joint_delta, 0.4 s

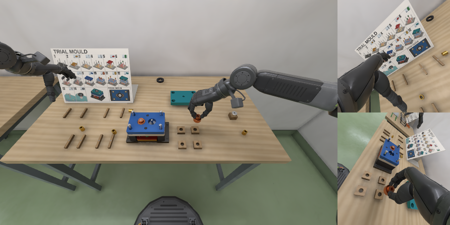R joints 99 52 -99 107 109 -51 -26, 441 -126 126, 0 0 -100, 26 97 0, 15, tips 15 29 124, 24 59 126, 6 59 125, -10 43 56, -22 41 51. L joints 98 74 -83 93 79 -67 21, 521 440 206, 1 0 -100, -100 -1 -1, 96, tips 15 31 112, 21 -123 112, 4 -124 113, -13 -124 110, -29 -120 89. Torso joints 300. Base. Head 0 46. Camera 90 1 529, 67 0 -74, 0 -100 0

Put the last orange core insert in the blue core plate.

R536348497483445531665485t501514496i499493498m500493497r500500500l501499500 L502500501500501496499500t500500500i500500500m500499499l500500499 T497 B500500500
